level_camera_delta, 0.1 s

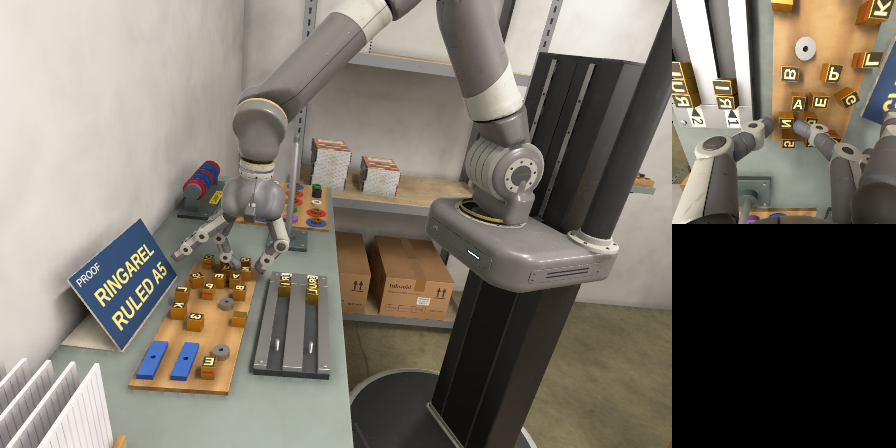R -119 413 730, -4 100 0, -100 -4 -4, 25, tips 0 -25 175, 30 124 157, 0 23 178, -30 122 159. Base. Camera 463, 5 39 92, 99 -13 0

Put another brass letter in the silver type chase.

R500508500500500500493t500503500i500500500m500496500r500504496 B500500500
